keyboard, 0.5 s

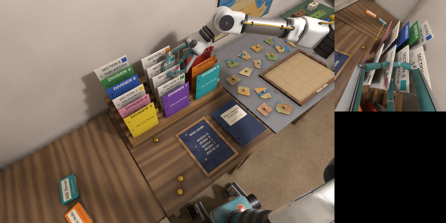R -48 588 578, -74 63 -24, -41 -13 90, 0, tips 0 -8 198, 3 4 199, -4 4 199. Base. Camera 1607, -7 84 54, 100 9 0

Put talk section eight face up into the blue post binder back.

> r98 z41
